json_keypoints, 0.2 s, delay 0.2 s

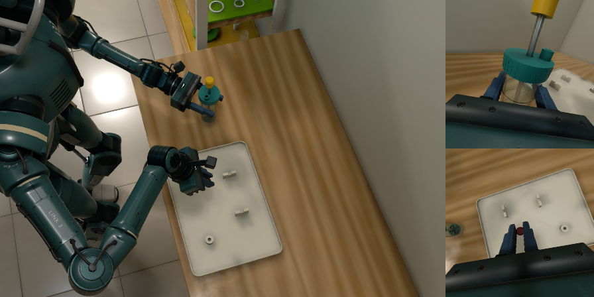R 478 -188 138, 51 10 -85, 19 -98 0, 14. L 499 70 90, 89 -44 -9, -44 -90 0, 53. Base. Camera 453 -699 1404, 5 43 -90, 100 -2 4
{"right": {"points": [416.2, -199.0, 240.4, 474.8, -170.7, 138.1, 481.1, -204.3, 138.2]}, "left": {"points": [391.5, 122.8, 100.1, 482.4, 37.1, 89.8, 514.7, 102.2, 89.7]}, "base": [0.0, 0.0, 0.000]}

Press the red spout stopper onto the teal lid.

{"right": {"points": [418.6, -146.1, 268.6, 469.3, -107.8, 166.2, 478.8, -125.4, 166.3]}, "left": {"points": [391.7, 122.9, 99.3, 484.6, 41.3, 89.0, 512.8, 98.0, 88.7]}, "base": [-0.1, -0.1, 0.000]}
